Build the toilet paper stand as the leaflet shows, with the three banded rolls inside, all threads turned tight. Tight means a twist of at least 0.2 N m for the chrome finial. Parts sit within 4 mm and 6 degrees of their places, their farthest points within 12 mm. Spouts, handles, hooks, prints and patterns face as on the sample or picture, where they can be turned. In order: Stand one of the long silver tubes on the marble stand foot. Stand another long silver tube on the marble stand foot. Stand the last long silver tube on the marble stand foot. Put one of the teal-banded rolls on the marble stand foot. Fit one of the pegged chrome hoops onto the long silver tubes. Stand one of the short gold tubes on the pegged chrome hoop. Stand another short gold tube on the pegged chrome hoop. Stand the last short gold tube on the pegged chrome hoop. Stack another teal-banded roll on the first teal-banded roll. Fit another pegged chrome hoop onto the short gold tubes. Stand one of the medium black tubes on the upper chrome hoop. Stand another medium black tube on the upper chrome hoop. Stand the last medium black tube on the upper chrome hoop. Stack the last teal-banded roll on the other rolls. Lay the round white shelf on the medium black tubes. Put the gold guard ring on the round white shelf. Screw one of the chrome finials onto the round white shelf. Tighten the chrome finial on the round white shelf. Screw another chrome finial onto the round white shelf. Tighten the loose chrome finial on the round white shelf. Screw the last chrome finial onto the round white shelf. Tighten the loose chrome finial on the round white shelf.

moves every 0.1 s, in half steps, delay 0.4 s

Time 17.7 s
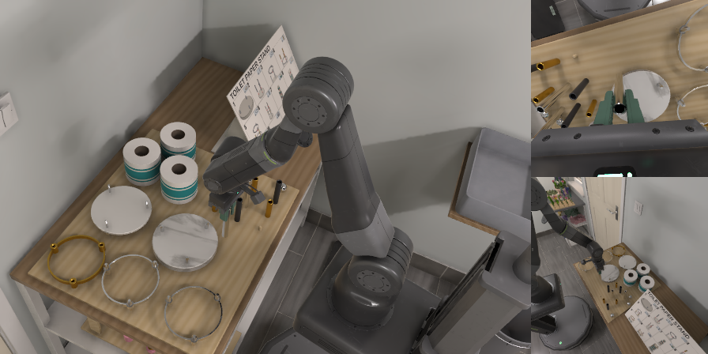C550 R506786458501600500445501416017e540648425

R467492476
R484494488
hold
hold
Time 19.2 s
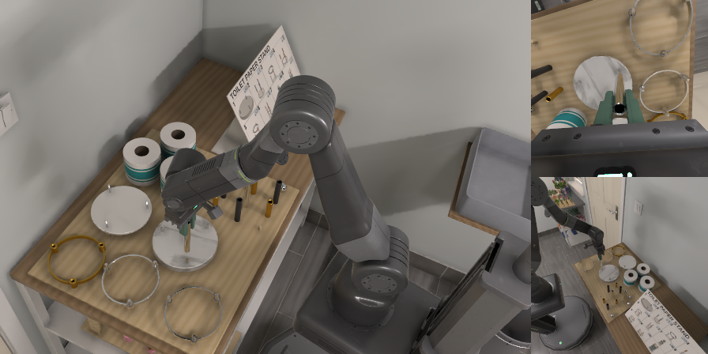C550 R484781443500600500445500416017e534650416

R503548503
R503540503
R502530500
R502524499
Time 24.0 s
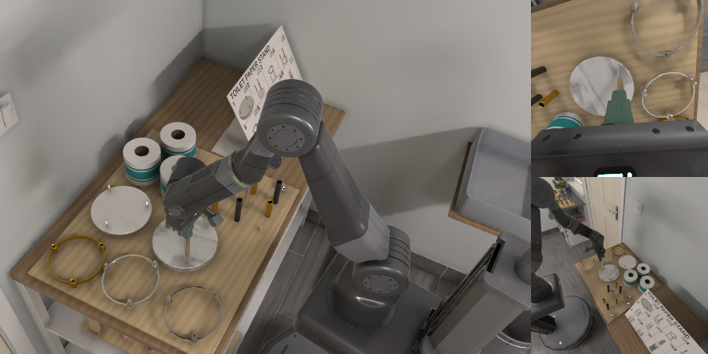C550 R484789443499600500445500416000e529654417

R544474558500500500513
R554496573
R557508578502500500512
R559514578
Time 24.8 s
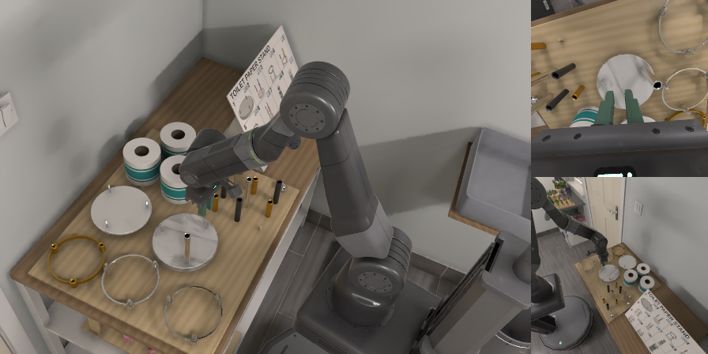C550 R495780460500600500445500416020e540648425

R557514578500500498505
R556512575
R552512566
R538508548502500500500
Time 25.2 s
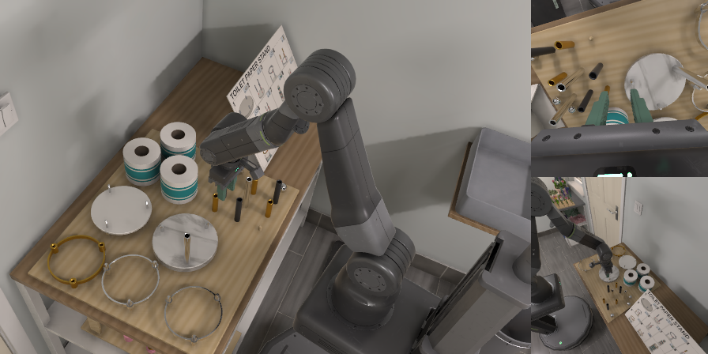C550 R508784477499600500445499416033e543650436

R524504530
R511502513
R503500503502500500503
hold
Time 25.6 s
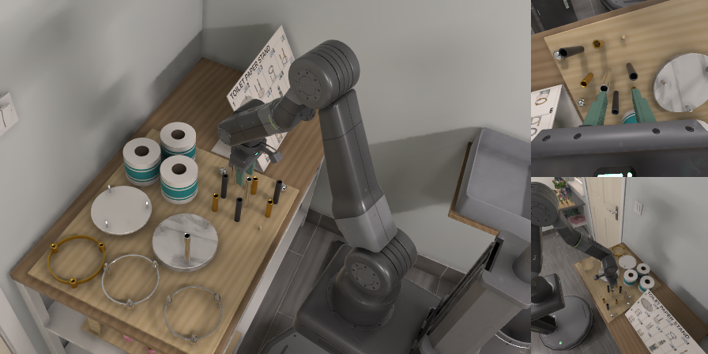C550 R520787494500600499445499416038e546653447

hold
hold
hold
hold
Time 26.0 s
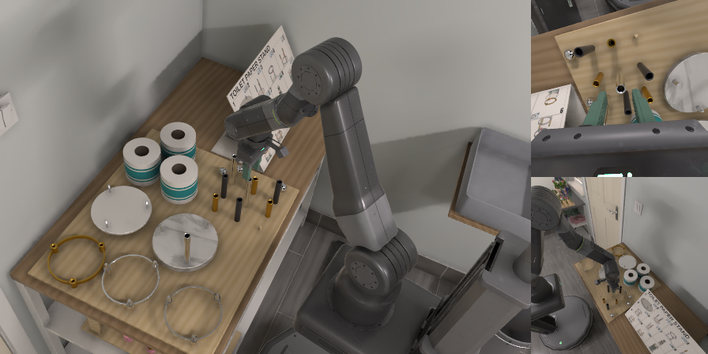C550 R523788498500600500445500416038e547653450

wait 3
R501498496
hold
hold
R500500498
hold
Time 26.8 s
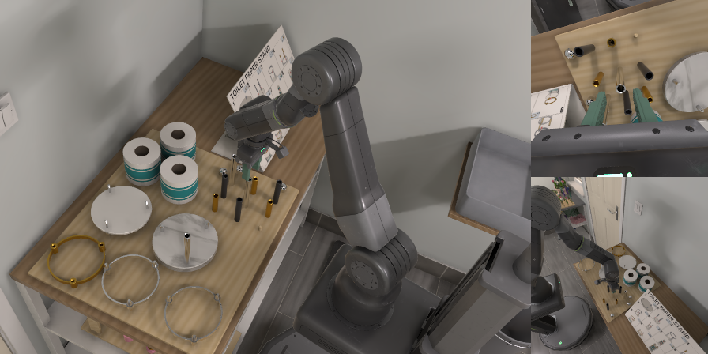C550 R523788498499600500445500416041e547653450

R500502498
R499516498
R499532498
R499550498
R500560498
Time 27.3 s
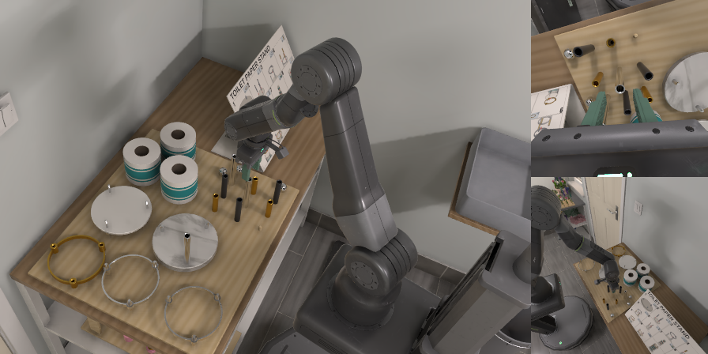C550 R523788498499600500445500416041e547653450

R500550498
R500532498500500500500
R500514498
R502504499
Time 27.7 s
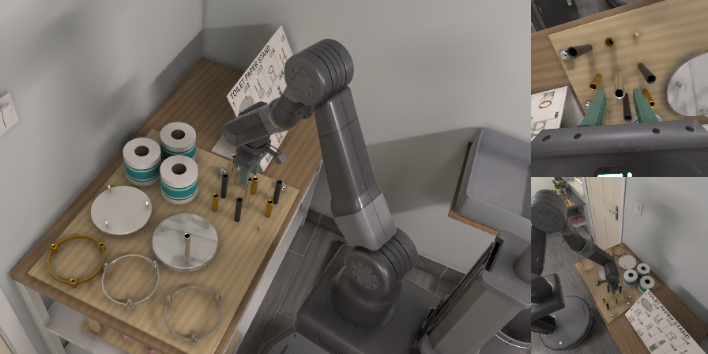C550 R523793498499600500445500416041e543657454

hold
R500498498500500500460
hold
hold
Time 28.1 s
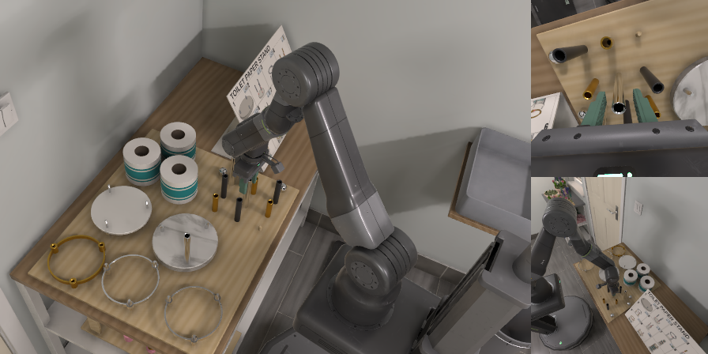C550 R523803498500600500445500416041e539662458

hold
hold
hold
hold
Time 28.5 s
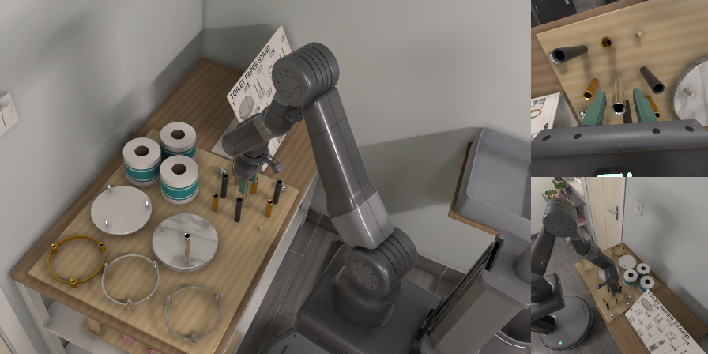C550 R523803498500600500445500416037e539662458

hold
R502482499
R502460499
R501436496
R497418495
R486406490
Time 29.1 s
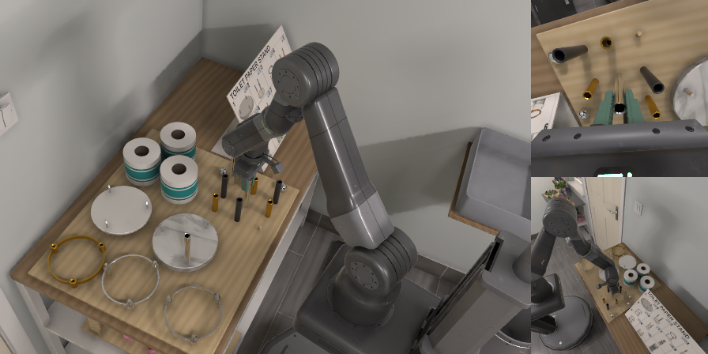C550 R523803498500600500446500416017e539662458

R469402482
R445418470
R425440459
R411470452
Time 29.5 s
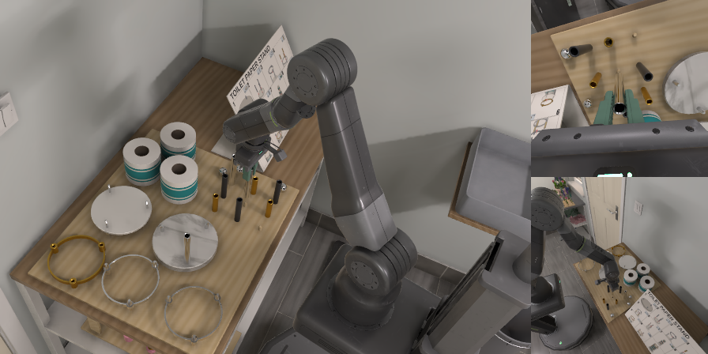C550 R522790498500600500445500416017e545655451

R405496448
R405514448
R405520450
R405524450
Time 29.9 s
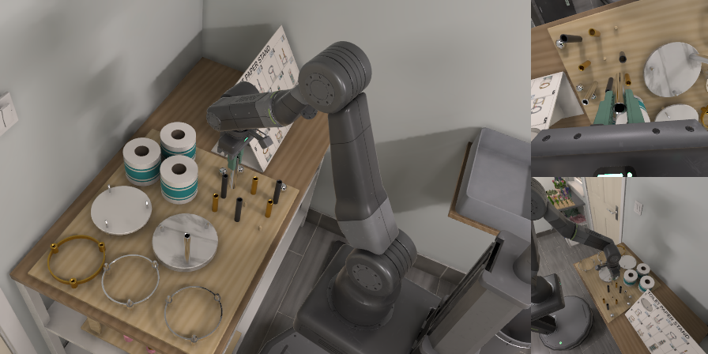C550 R509772491500600500445500416017e549648439

R405524450
R411522452
R418520456
R438516467
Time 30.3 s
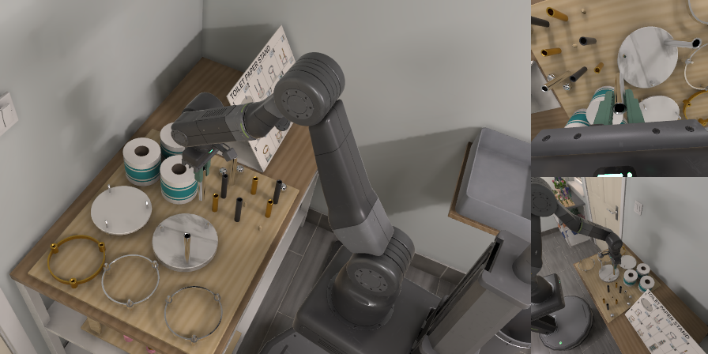C550 R487775480500600500445500416017e538652434

R460510478
R482504489
hold
hold
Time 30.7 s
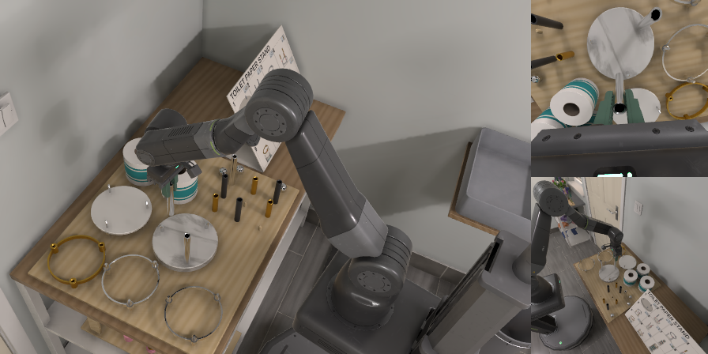C550 R468780470500600500446500416017e526659430

hold
hold
hold
R504498501
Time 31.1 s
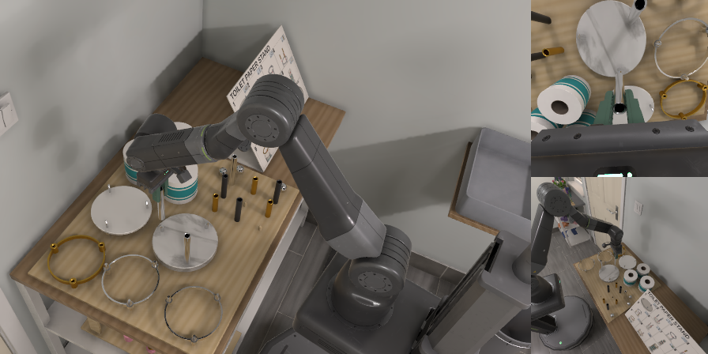C550 R464782468500600500445500416017e522661429

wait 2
R502498500
hold
R502500500
R500512500
R500528500
R500542498
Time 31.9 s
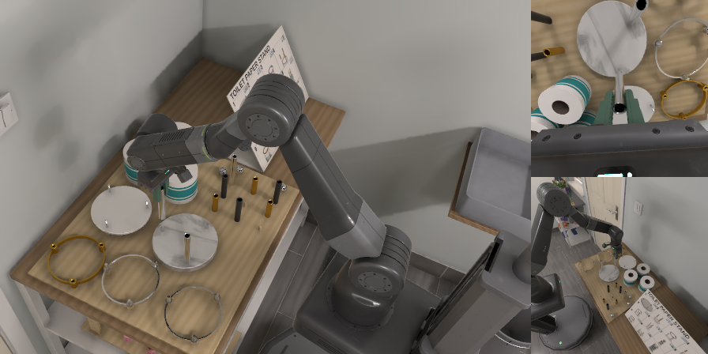C550 R464781468500600500445500416017e522661429

R500546498
R500538500
R502528500
R502524500
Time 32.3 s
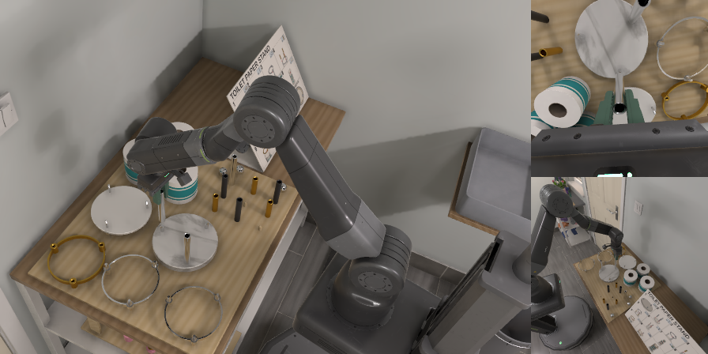C550 R464786468500600500445500416017e521663430

R502522499
R502530499
R502532500
R502524500
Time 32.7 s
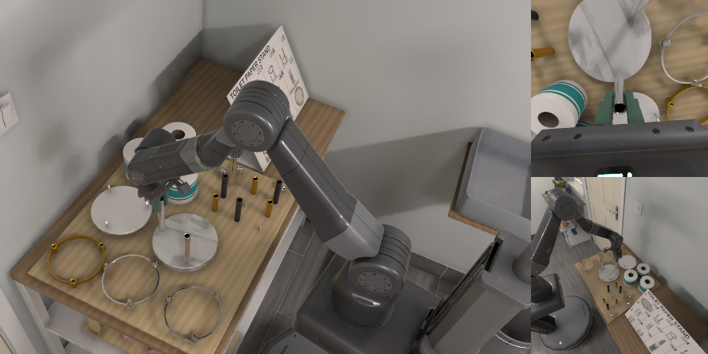C550 R464794468500600500446500416017e517667431

hold
R504502499
R504498499
R502496499
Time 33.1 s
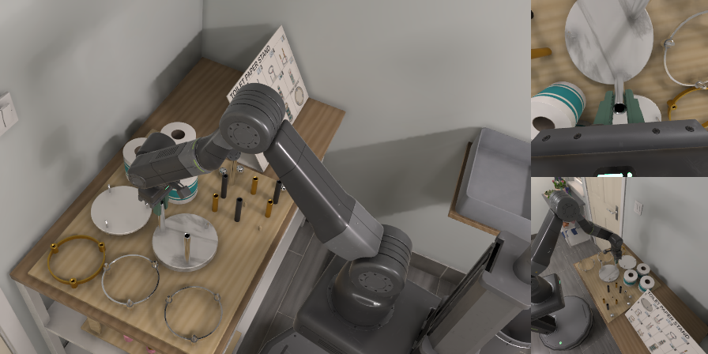C550 R464797468500600500446500416017e515670432

hold
hold
R502496499500500500519
hold
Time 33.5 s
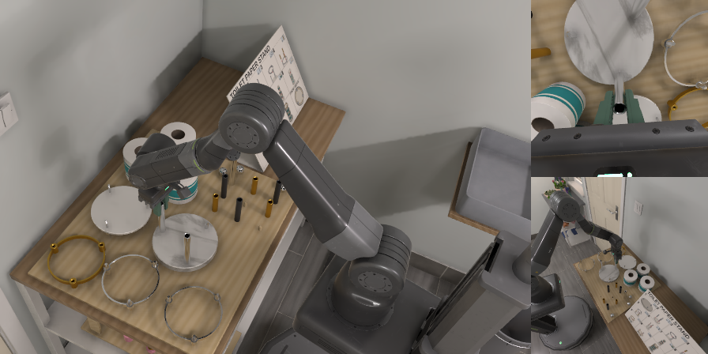C550 R464798468500600500445500416017e515670432

hold
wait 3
R502490500
R502474500
R504450501
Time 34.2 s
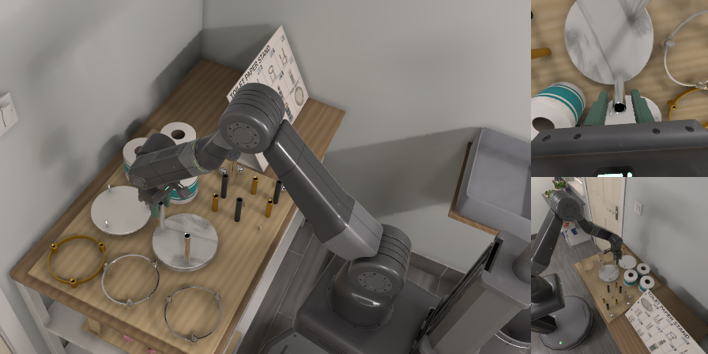C550 R464797468500600500445500416036e515670432

R504428501
R514424512
R530438530
R549466551
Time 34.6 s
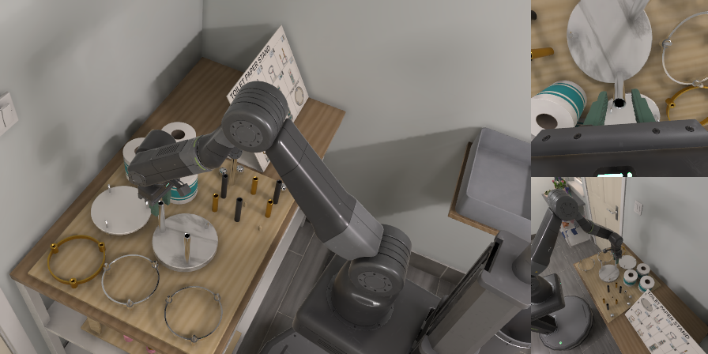C550 R464795468500600500445500416036e516668431

R566494567
R574510577500500500503
R575516580
R576516578
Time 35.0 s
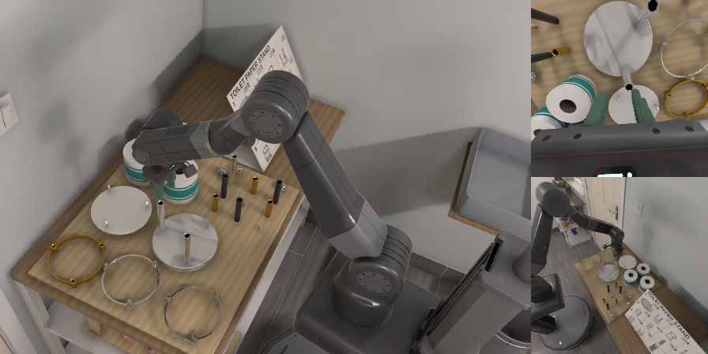C550 R468779473499600500446500416036e524660431

R576516578
R576516578
R576516576
R572514575
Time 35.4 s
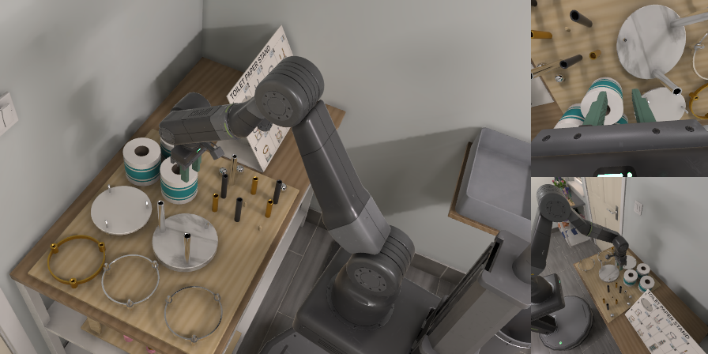C550 R484782489499600500446499416039e531659440

R569512572
R558512559
R542508541
R525504523
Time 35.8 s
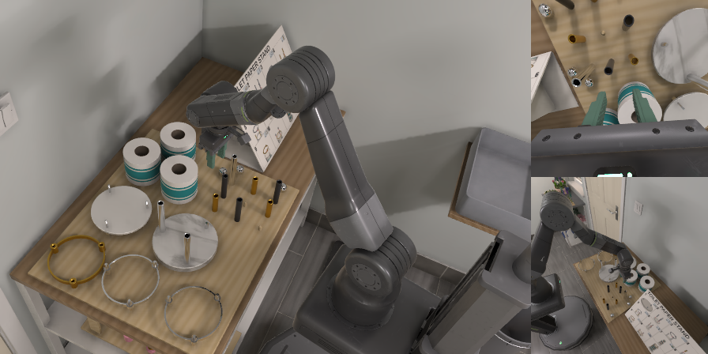C550 R500785507499600500446499416039e536660451

R511500507
hold
hold
R500498498
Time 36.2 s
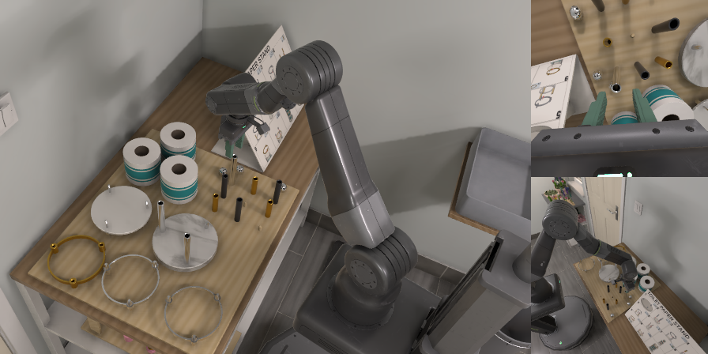C550 R511788519499600500446499416039e541663460

hold
R499498498
R499498496
hold
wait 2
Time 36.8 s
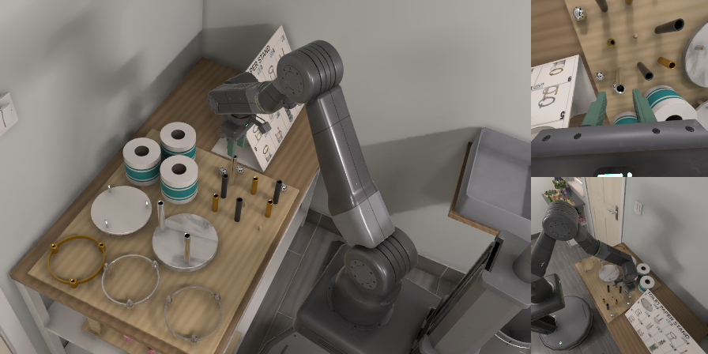C550 R512788519499600500446500416039e542663461

R500516498
R499534498
R499552498
R500558498
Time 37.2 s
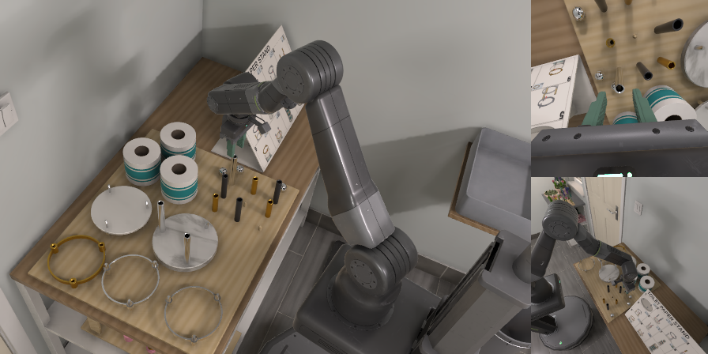C550 R512788519499600500446500416039e542663461

R500550498
R500532498
R500514498
hold
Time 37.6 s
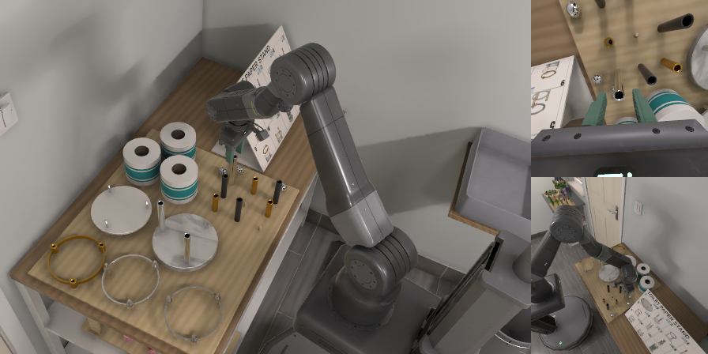C550 R512797519500600500446500416039e539667463

hold
R500498498500500500461
hold
hold
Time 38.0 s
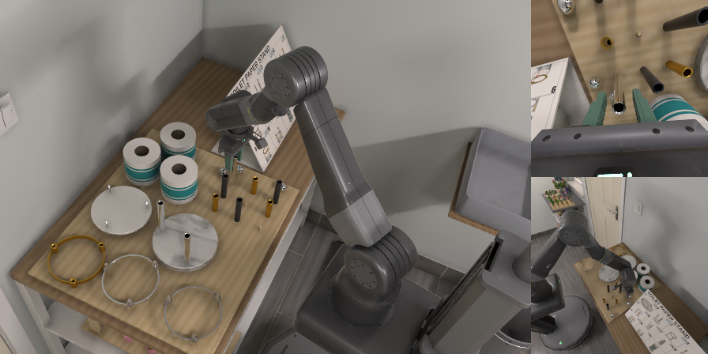C550 R511803519499600500446500416039e536671466

hold
hold
hold
hold
hold
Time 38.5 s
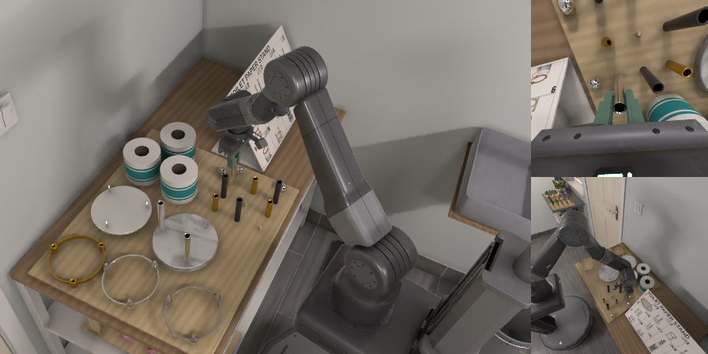C550 R511803519500600500446500416017e536672466

R502484499
R502466499
R500446498
R501430496
R499414494
R498404489
R492406475
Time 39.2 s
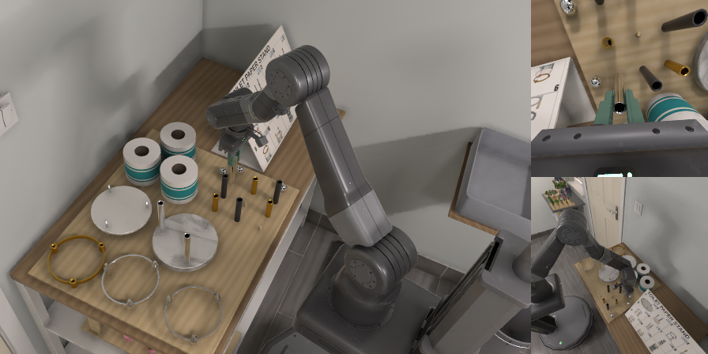C550 R512801519500600500446500416017e537670465

R486416457
R477440433
R471468417
R468498410
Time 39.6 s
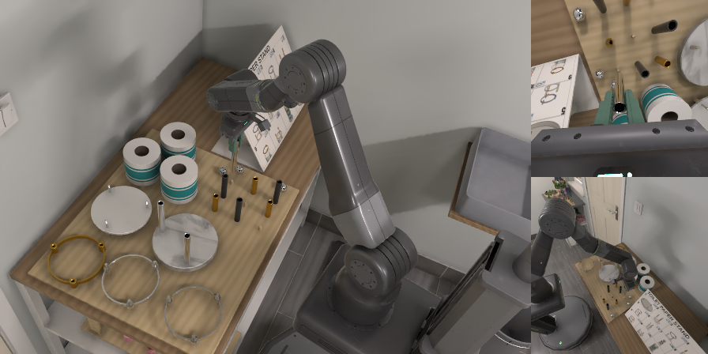C550 R511782518499600500446500416017e543660458

R469520408
R470532411
R470536412
R473536417
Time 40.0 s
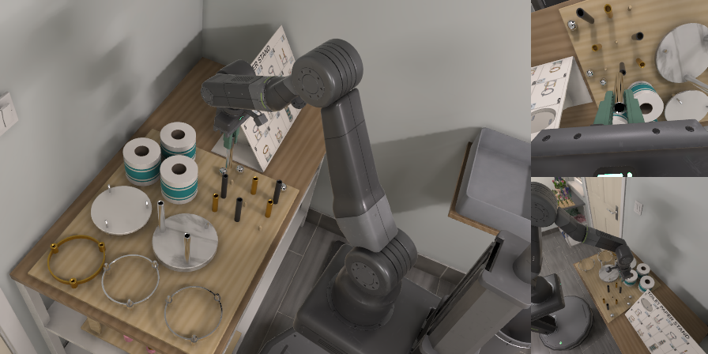C550 R507769507500600500446500416017e547651445

R477532426
R483524444
R488516464
R496508483
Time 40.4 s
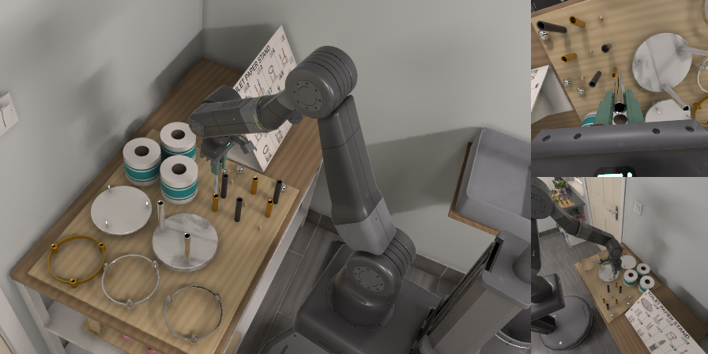C550 R499775485500600500445500416017e542650437

hold
hold
hold
hold
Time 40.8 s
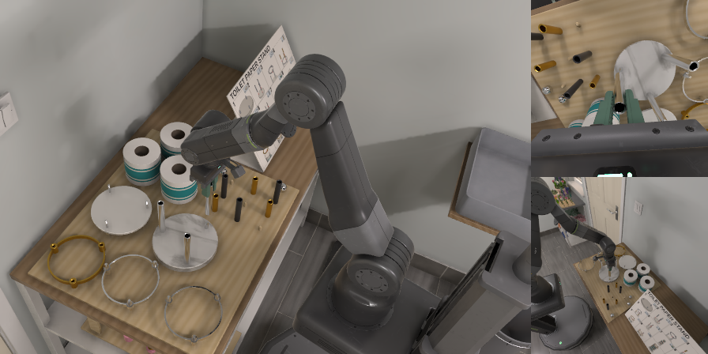C550 R495781474500600500446500416017e538651432

R500512500
R500528500
R500542500
R502546500
R502538500
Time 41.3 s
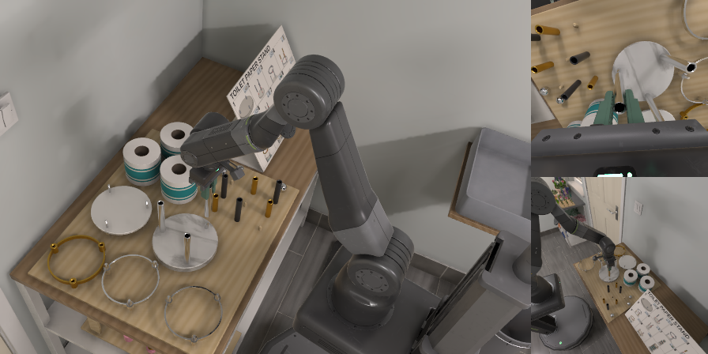C550 R495781472500600500446500416017e538651432

R502528500
R502524499
R502524499
R502528499
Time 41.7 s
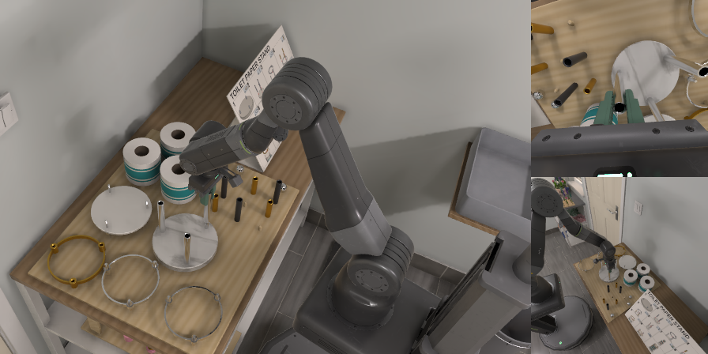C550 R494790473500600500446500416017e532655435

R500528498
R502520499
hold
R502502500
